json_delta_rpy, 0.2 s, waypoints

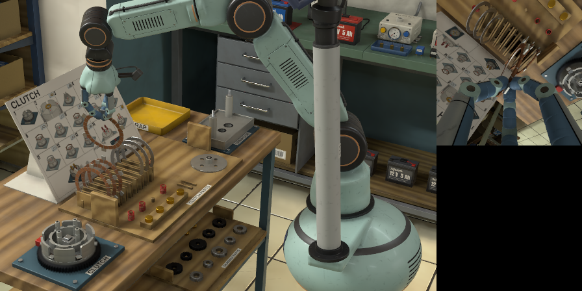R 540 181 284, 15 -20 -97, -14 96 -22, 1, tips 0 -10 147, 7 4 146, -6 4 146. Base. Camera -481 1501 1049, 41 -79 -46, -88 -48 3

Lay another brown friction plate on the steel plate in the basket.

{"arm": {"position": {"x": -16.4, "y": 41.3, "z": 10.9}, "rotation": {"roll": -7.1, "pitch": -3.6, "yaw": 4.6}, "grip": 0.00, "thumb": {"thumb_x": 0.0, "thumb_y": 10.0, "thumb_z": -5.0}, "index": {"index_x": -7.2, "index_y": -7.8, "index_z": -5.1}, "middle": {"middle_x": 8.0, "middle_y": -7.6, "middle_z": -5.8}}, "base": {"forward": 0.2, "left": 0.0, "turn_left": 0.0}}
